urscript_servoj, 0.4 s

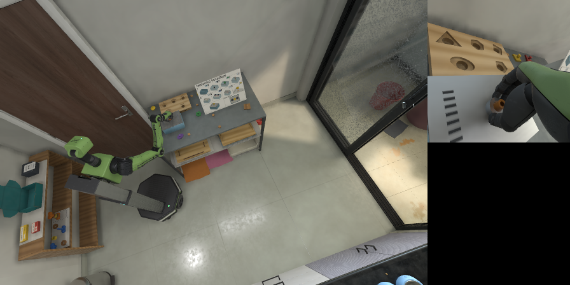R joints 38 11 101 -100 9, 619 -253 954, 3 -6 -100, 97 -24 5, 25, tips 15 27 124, 24 67 125, 6 67 125, -10 43 56. Torso joints 655. Base. Camera -193 -1074 2447, 38 22 -90, 20 -97 -16
servoj([0.6596, 0.1942, 1.7588, -1.7489, 0.1565])
rq_move(189)
set_thumb([0.015, 0.027, 0.124])
set_index([0.024, 0.067, 0.125])
set_middle([0.006, 0.067, 0.125])
set_ring([-0.010, 0.043, 0.056])
set_torso([0.655])
set_base([0.000, 0.000, 0.0000])

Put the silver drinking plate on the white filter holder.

servoj([0.6604, 0.1945, 1.7593, -1.7503, 0.1564])
rq_move(164)
set_thumb([0.015, 0.022, 0.124])
set_index([0.024, 0.072, 0.126])
set_middle([0.006, 0.072, 0.125])
